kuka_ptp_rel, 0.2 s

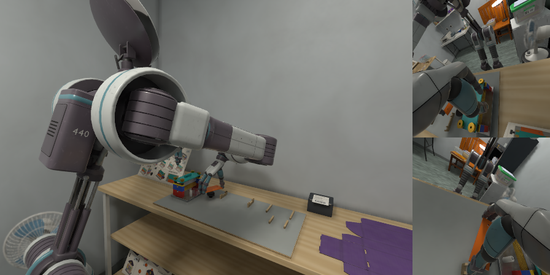R joints 93 11 -92 69 -68 95 67, 642 81 88, -1 0 -100, -98 18 1, 119, tips 21 -16 151, 30 130 152, 6 130 155. L joints 111 58 -106 90 126 -90 -114, 611 353 201, 1 1 -100, 77 63 1, 12, tips 22 -35 153, 23 -81 155, 9 -54 92. Torso joints 512. Camera -242 -659 550, 73 67 -14, 68 -73 4

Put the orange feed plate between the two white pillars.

R: PTP_REL {A1 0.72, A2 -6.58, A3 -0.94, A4 -4.85, A5 -0.90, A6 3.68, A7 -5.54}
R: GRIP(110.4)
L: GRIP(12.2)
